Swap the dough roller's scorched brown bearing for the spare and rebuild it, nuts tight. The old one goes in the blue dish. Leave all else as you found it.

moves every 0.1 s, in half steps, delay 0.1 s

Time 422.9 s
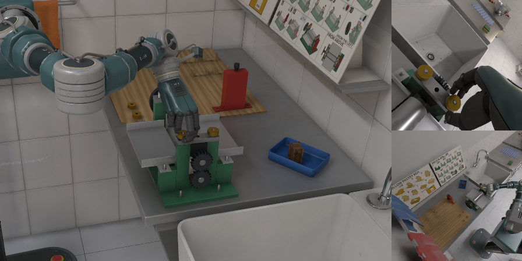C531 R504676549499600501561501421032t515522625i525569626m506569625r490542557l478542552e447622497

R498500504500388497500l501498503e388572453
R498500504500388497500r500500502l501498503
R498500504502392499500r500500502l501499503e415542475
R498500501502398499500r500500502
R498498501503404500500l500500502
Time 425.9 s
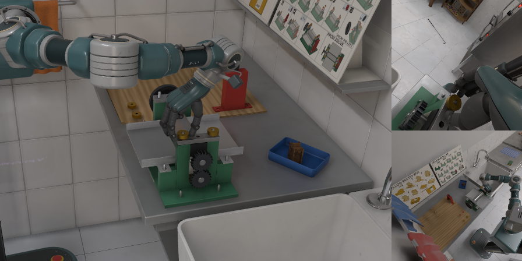C531 R503676550500600500408500460032t515523625i524570626m506570625r490540566l478539559e465614513

Rt500501499i500494499m500495500
Ri500494500m500495500
Ri500501500m500495500
Rt500509498i499499499m500498499
Rt502520495i499494497m500495497r500501498l501501498
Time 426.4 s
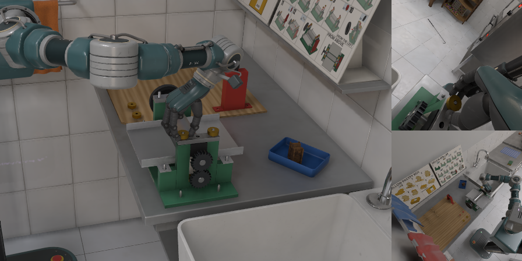C531 R503676549500600500408500460024t515524624i524563626m506563626r490540566l478539559e465614513

Rt502526492i498489496m500491495r500500497
Rt502520495i499492498m500492497l501501497
R496498501500508500500t501520494i499491497m500491496r500500497
R496498501500532500500r500500497l501500498
R496498501499560498500t501523493i498490497m499490496l500500498
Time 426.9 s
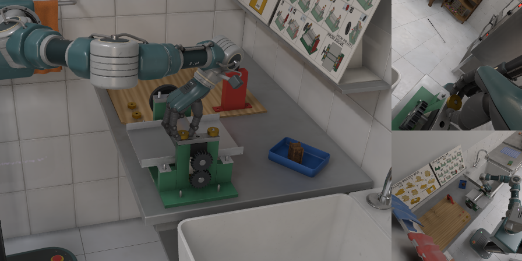C531 R504676549500600500408500462021t516527624i524563625m506564625r490540563l479540556e465614513

R495498504499590498500t503524492m499489495r500500497l500500498
R495498504500610500500i498490497l500500498e467512465
R497498502500618500500t503526491i498489496m500488495r500501497l500501498
R497498502500618500500t503527490i498488496l500501498
R497498502500618500500r500501498l500501498
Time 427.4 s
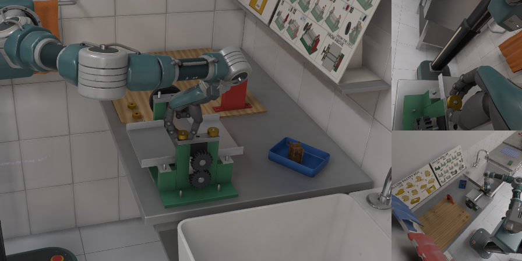C531 R503677549500600499408500538020t515528624i524562625m506564625r490540559l478540553e458618506

R497498502499618498500r500501498
R498498501499618498500l500501499
R498498501500620497500
R498498501500620497500m499487495r500502499
R498498501500618500500e410552469
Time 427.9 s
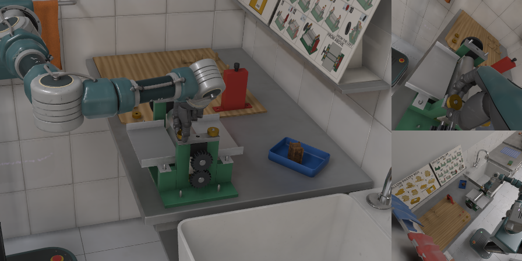C531 R503677549499600499487501599020t515528624i524563625m507564625r490542556l478542551e437628491

R498498501500610500500
R498498501500606500500
R498500501499602498500e454524490
R498500501500600500500
R500498500500600500500
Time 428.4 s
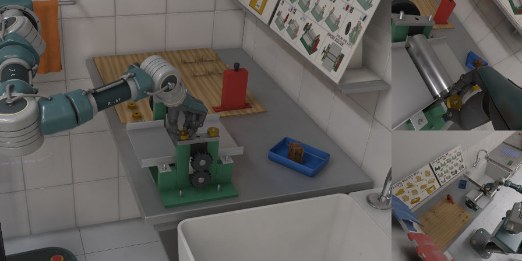C531 R504677549499600500575501566020t515528624i524563625m507564625r490543556l478542551e420637486

R500500500498600501500t504526491m499486494
R499500498498602501500
R497500500498606501500
R497500500498612501500
R497500500498616501500
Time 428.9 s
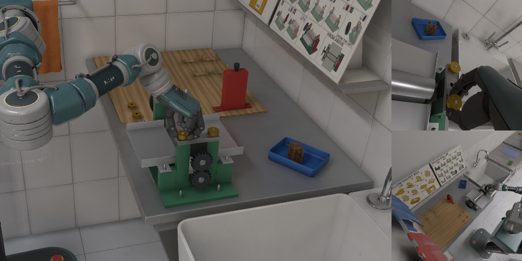C531 R504677549499600501599501483020t516528624i524563625m506564625r490543556l478542551e428633487

R497500500498618501500e608442558
R496498498498620501500
R496498498498620501500
R494500499498620501500e576466565
R494498499498612501500e557468554
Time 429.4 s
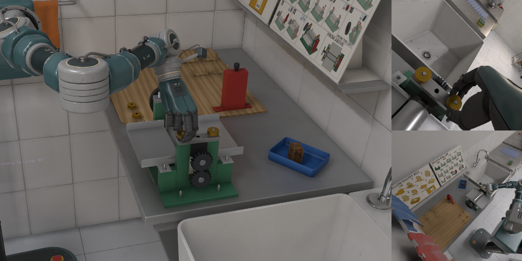C531 R504677549501600501536501407020t516528624i524562625m506563625r490543556l478542551e453620501

R494498499498574501500
hold
hold
R496498501500500500500
hold
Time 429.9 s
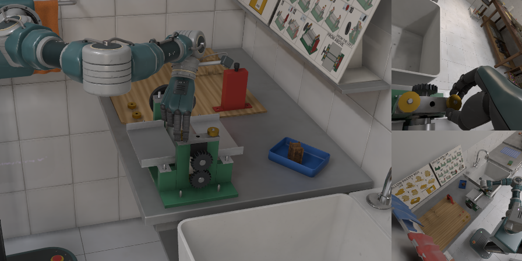C531 R504677549500600500483500402020t516527624i524562625m506563625r490543556l478542551e461616509

hold
R496498501500496500500t501521493i499491497m499491496
R496496501500490500500t500507498i500497499m500497499
R496496501500480500500t500499500i500501500m500501500e490498490
R496498501502466499500t500499500i499501500
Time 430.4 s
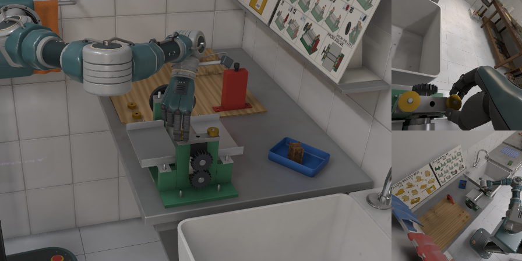C531 R504677549500600500484500401021t517527624i524562625m506563625r490543556l478542551e461616509

R497498500502436499500t499499500i499502500m500502500
R497498500502406499500t499499500i500502500m500503500e448516452
R498498501502390499500t499497500i500505500m500506500r500499501l500499501
R498498504502386499500t498497500i500505500r500499502l500500503
R498500504502386499500t498499500r500498506l500499504
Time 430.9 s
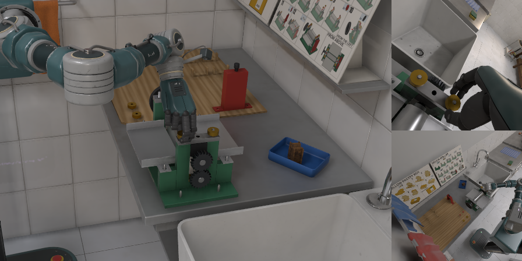C531 R503676549500600501544501410028t517523624i524566625m506567625r490543556l478542551e452619500

R500498503500386497500r500499504l501497504
R500498503500386497500r500498506l501498505
R498498504502386496500r500499505
R497496510503390498500
R495496516503394498500i503494500l500500502
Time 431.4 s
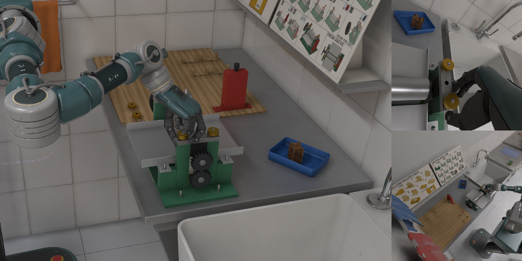C531 R504677547498600500599502486035t515522624i521575626m506570625r490540564l478539558e427634487

R494496522503396498500i505492500r500500501
R491496527504396499500i507491499
R487496533506394501500i508491499
R479496539506390501500i509491499
R487496523503390498500i506496500
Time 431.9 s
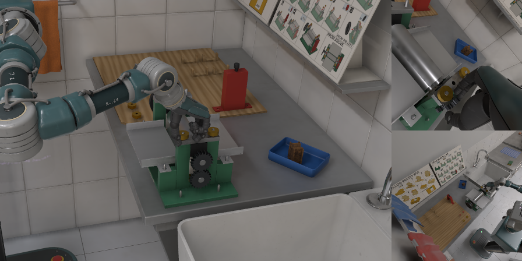C531 R505677546499600499575502566032t515522624i521570625m506570625r490540566l478539560e421636485

R499500498503388500500i500501500
R504502492504386502500t501503499i499504500
R502500496504386502500i498504500
R500498503503386500500t500501500
R496496505500386500500e590456554
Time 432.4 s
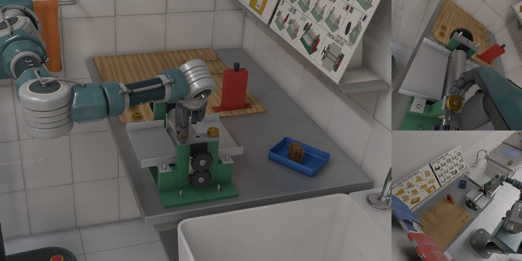C531 R504677549499600500487500599032t515523624i524569625m506570625r490540566l478539560e437628491

R495496504500386500500i500501500
R497496500500388500500
R497500500500388500500e567474557
R498500501500388500500
R498498501500386500500e546472550
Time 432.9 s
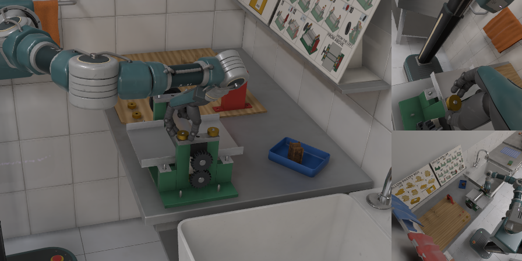C531 R503677549500600500410500544032t515523624i524571625m506570625r490540566l478539560e457619504

R496498501500386500500
R496496501500400500500
R497498500498440501500
hold
R498500501
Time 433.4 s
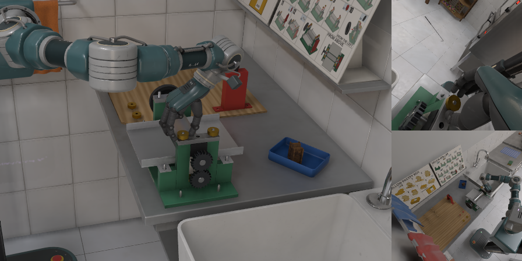C531 R503676550500600500408500461032t515523624i524571625m506570625r490540566l478539560e464615512

hold
Rt500504500i500497500m500497500
Rt500505500i500496500m500496500
Rt500505500m500496500
Rt500499500i500496501m500496501
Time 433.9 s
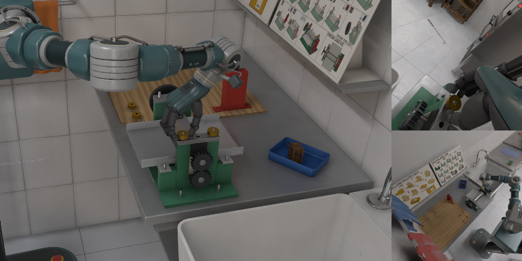C531 R503676550500600500408500460028t515525625i524569625m506568625r490540566l478539560e465615513

Rt500499500i500496501m500496501
Ri500495500m501500500
Ri500493499m500501499
Rt500505499i499497499m500497499
Rt501519495i498491497m499490497r500500498l501500498
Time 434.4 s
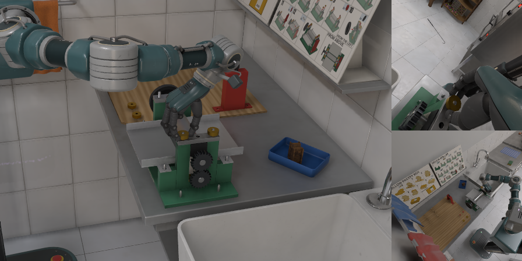C531 R503676549500600500408500460025t515524625i525563626m507566625r490540566l478539560e465615512

Rt502524493i498490496m499488496r500500497
R497498502500508500500l501501497
R497498502500532500500t503525492i498488496m500488495r500500497e499498498
R497500502499560498500t503527490i497486495m500486494r500500497l501500497
R497498502499590498500l500500498
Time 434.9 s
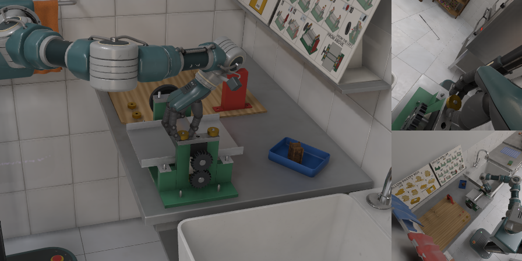C531 R503676550500600500403500474020t515528624i524563625m506563625r490540562l479540556e464615512

R497498502500608500500r500500497l500500498e466516463
R497498502502618499500l500500498
R497498502499618498500r500501497l500501498
R497498502499618498500
R498500501500618500500t503529489i497484495m500485494l500501498
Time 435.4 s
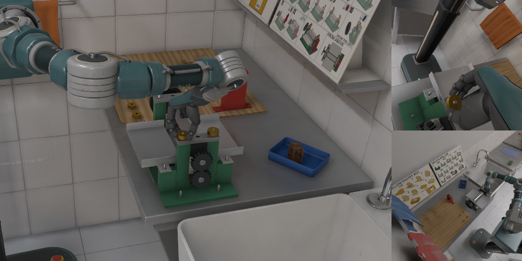C531 R503677550500600499424500565020t515528624i524563625m506563625r491541558l479540553e455620503

R498498501500620500500t504531488i497483494m499484493r499501499
R498500501500620500500t503527490i497485495m499486494r499501499
R498500501499618498500t504531488i497483494m499484493l500501499
R498500501499616498500t504535485i497482493m500483492r500501499e410552469
R498500501499612498500t505537484i497480492m500482491
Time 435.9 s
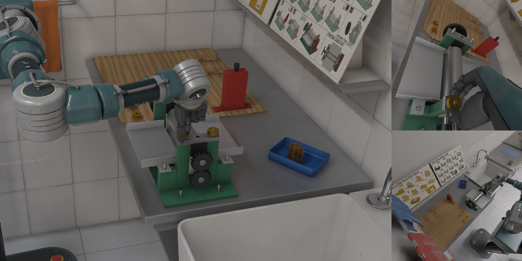C531 R504677549499600499519501598019t515528624i524562625m505563625r490542557l478542551e433630489

R498500501502606499500r500501499
R498500501500600500500t504531488i496484494m501485493e454524490
R498498501500598500500t504526491i496486495m502488495
R498500501498598501500t505527489i496485494m502486494
R498500501498598501500
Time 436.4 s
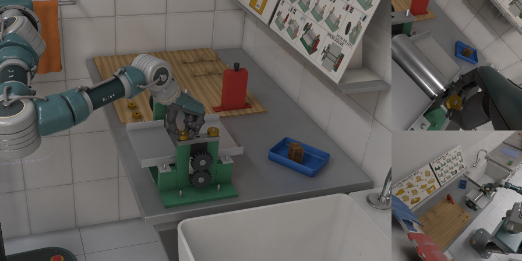C531 R504677549500600500589500546019t513528624i525562625m505563625r490543556l478542551e419638486

R498500501498600501500t507531487i496483493m500484492
R497500500498606501500t508535485i495482493m499482492
R497500500498612501500t509537484i495481492m498481491
R497500500498616501500
R496500498498620501500t509533486i495482493m499483492e610446557
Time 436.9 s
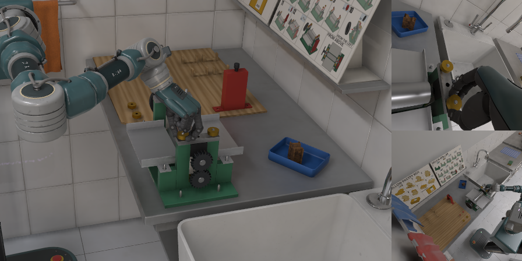C531 R504677550500600501590501457018t511529624i525562625m505563625r490543556l478542551e432630489

R496500498498622501500t512536483i495481492m501481490
R494498499497622502500t516536483e595452570
R497498502497620502500t518536484m501484492
R497496502498616501500t519535484i495480491e561464559
R498498501500580500500
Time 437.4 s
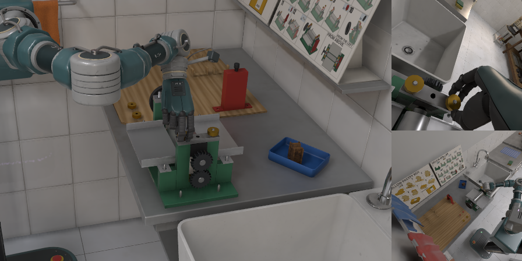C531 R503677549501600500508500400015t507530623i526561625m505560624r490543556l478542551e457619504

Rt519536483i494479491
R500496500501508502500
Rt520536483
hold
R504498502t515531488i500481493m500491495
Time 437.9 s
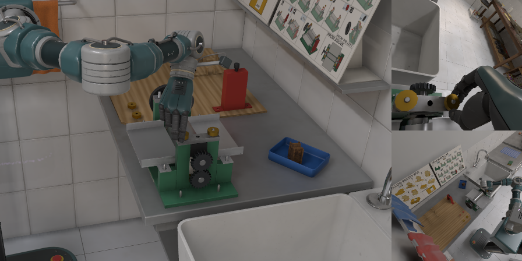C531 R502677549500600499483499401016t512529624i519563625m505556623r490543556l478542551e461616509

Rt504512497i501493498m500499499
Rt497499500i501500500m500503501
Rt497499500i500501500m500504501
Rt499499500i500502500m500504501
Rt501499500i500502500m500503501
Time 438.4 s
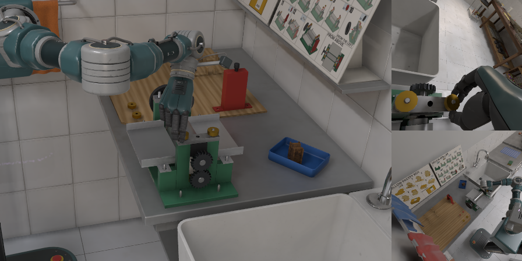C531 R503677549500600499482499402021t508526624i520565626m505560623r490543556l478542551e462616509

Rt502495500i500505500m500506501r500500501l500500501
Rt505491500i502509500m501513501r500500503l500498504
Rt507492500i503507500m501514501r500499504l500499503
Rt504497501i503503500m501509501r500498507l501498505
Rt502501501m500501501r500499504l500500503
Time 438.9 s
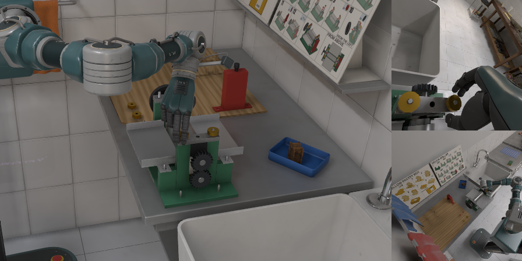C531 R504677549500600500483500402041t514518624i522574626m506574625r490542559l478541554e462616509

Rm500498500r500501503l500500503
R498496501t500502500r500500502l500500502e497490500
R498480501e494478499
R495462504500498500500e492470499
R488454524500484500500r500500502l501500501e496462508
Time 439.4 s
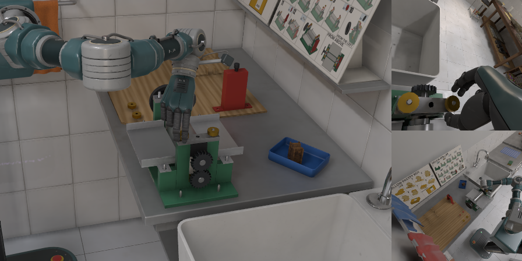C531 R504674549500600500483500401038t515520625i523574626m506573625r490541564l478540558e461614509

R478456550500464500500r500500502
R467468584499440498500r500499501
R457484607500424500500l500499501
R452496621500414500500e528468546
R450500622500412500500e529464554
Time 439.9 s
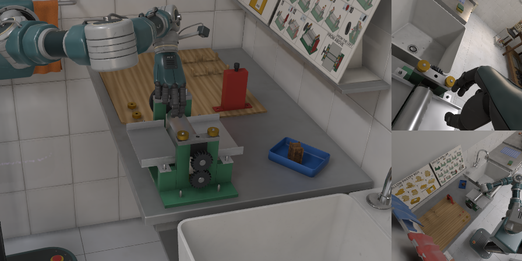C531 R497667568500600500528500404038t515520625i523574626m506573625r490540566l479539559e464605515

R450498622500410500500
R450498622501410502500
R450500622503410500500e524478557
R450500622503412500500e523480558
R453506622503412500500e521486560
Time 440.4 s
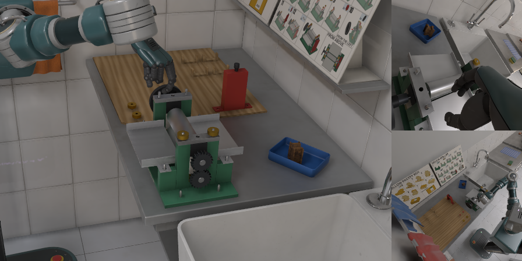C531 R485667599501600499588499453038t515520625i523573626m506573625r490540566l479539560e471597531

R453516622501412502500
R454532617501416502500
R456548610503420500500e528526559
R462566601503426500500e530538558
R464580594503432500500e531550559
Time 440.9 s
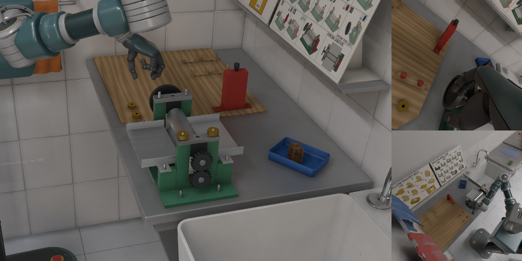C531 R474674629501600499597499525038t515520625i523573626m506573625r490540566l479539560e478597549

R466590590503436500500e529560561
R468590589503436500500e524562560
R468584583503440500500e519558556
R472578575503446500500e513554553
R479562557503458500500
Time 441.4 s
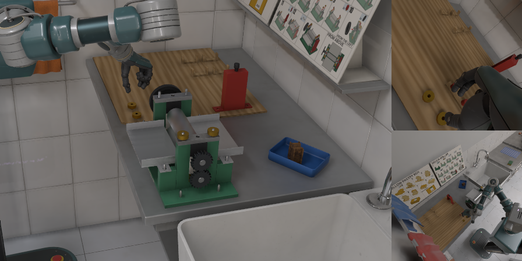C531 R466696651501600499568500573038t515520625i523573626m506573625r490540566l479539560e485610566

R486542541502472499500
R493522521502486499500
R496508508
hold
hold
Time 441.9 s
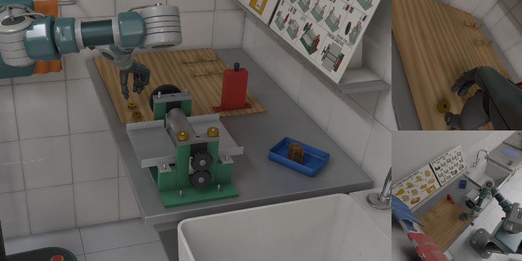C531 R463704658501600500554500584038t515520625i523573626m506573625r490540566l479539560e486617573

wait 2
R498500501
R501500502
hold
R498500501
hold
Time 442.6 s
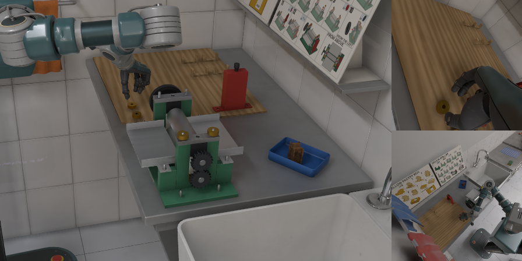C531 R464704658501600500555499584038t515520625i523573626m506573625r490540566l479539560e486617573

hold
R496512501500498500500
R496528501
R496538501
R497540500e500532510
R497538500e501530507
R497534500e501526504
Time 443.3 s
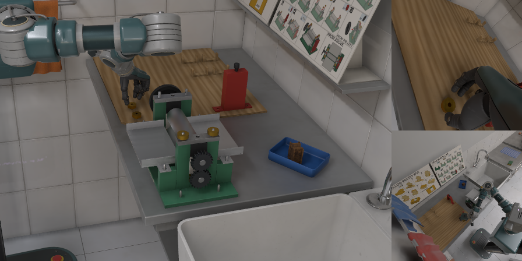C531 R463711658501600500554499584038t515520625i523573626m506573625r490540566l479539560e487623574

R498520501
hold
hold
Rt500504500i500497500m500498500
Rt500506500i500495500m500495500
Ri500494500
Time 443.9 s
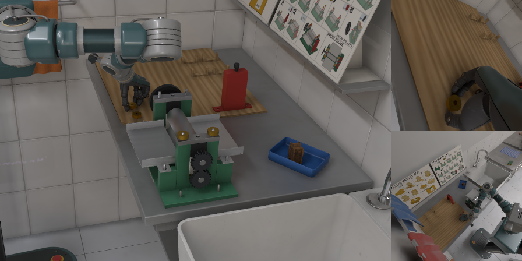C531 R463715658501600500554499584036t515521625i523572626m506572625r490540566l479539560e487626574

Rt500506500i500494500m500495500
Rt500506500i500494500m500495500
Rt500506500i500494500m500495500
Rt500508499i500494500m500495500
Rt500503499i500499499m500495500
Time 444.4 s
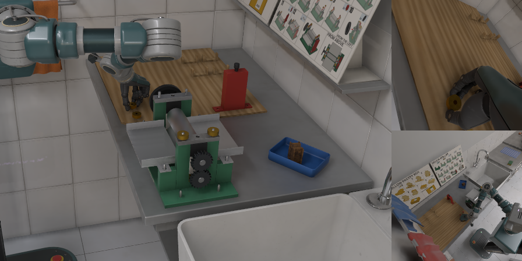C531 R463715658501600500554500584024t515525625i524564626m506565625r490540566l479539560e487626575

Rt501510498i500496499m500498499l500500499
Rt502517496i499493498m500496498r500500497l501500497
R497500500t502522493i499490497m500494496
R498490501t502521494m500493497r500500497l501501497
R498478501t502520494i498489496m500492496r500500497l501501497
R498468501t502516496i498489497m500492498r500500497
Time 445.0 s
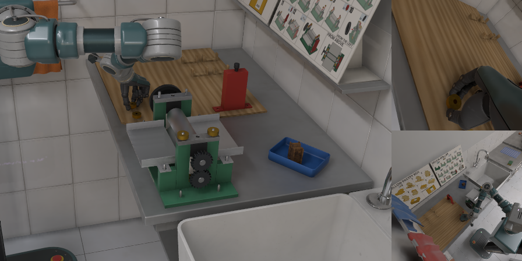C531 R463715658501600500554500584021t515528625i525564626m506564625r490540563l479539557e487625574

R497470500t502514497i498491498m500494498r500500497l500500498
R497480500r500500497l500500498
Ri498491497l500500498
Rr500501498l500501498
R497500502
